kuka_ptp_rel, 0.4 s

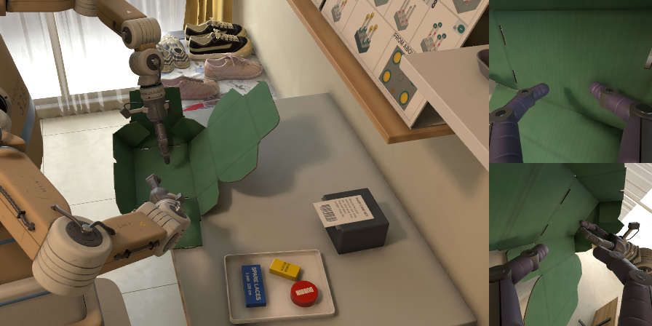R joints 70 72 -102 112 -15 24 18, 354 -203 936, 21 86 -47, -45 51 73, 54, tips 0 -35 146, 0 35 147. L joints 81 13 -95 84 -56 -1 63, 400 -4 880, 2 -46 -89, 12 88 -45, 48, tips 0 30 144, 0 -34 147. Torso joints 525. Base. Camera 137 -1188 1873, 29 71 -65, 93 -36 2

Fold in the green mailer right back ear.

R: PTP_REL {A1 0.52, A2 -10.47, A3 0.04, A4 -21.79, A5 -1.94, A6 12.67, A7 -7.26}
R: GRIP(53.1)
L: GRIP(62.8)
L: SET_thumb({thumb_x 0.0, thumb_y 4.2, thumb_z 0.8})
